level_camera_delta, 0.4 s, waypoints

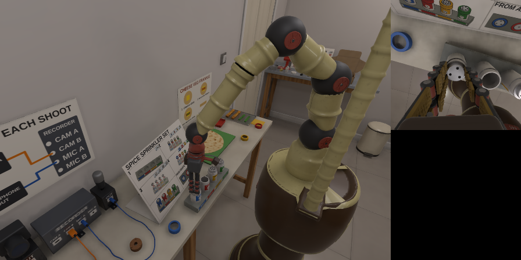R 9 716 647, 0 100 0, 25 0 97, 31. Base. Camera 1695, 1 55 84, 100 -1 0

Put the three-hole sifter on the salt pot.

R501501500500500500513
